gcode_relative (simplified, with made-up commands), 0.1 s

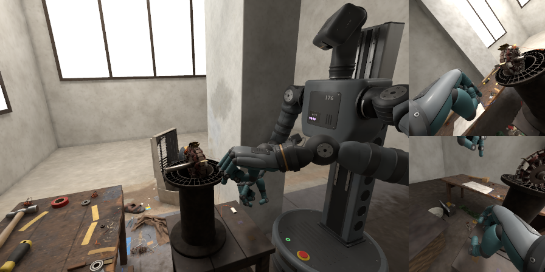R 404 50 520, 9 52 -85, 97 15 19, 21, tips 17 22 106, 17 72 107, 6 43 74, -10 40 66, -21 39 59. L 554 135 693, 48 -31 -82, -69 44 -57, 0, tips 21 -44 80, 18 -47 124, 6 -44 75, -10 -40 66, -22 -39 60. Camera 732 533 935, -29 -92 -28, -95 31 -3

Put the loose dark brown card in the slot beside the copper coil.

T1 G91 G1 X-1.0 Y-6.1 Z-20.8 A-0.1 B2.2 C-1.7 S20.2
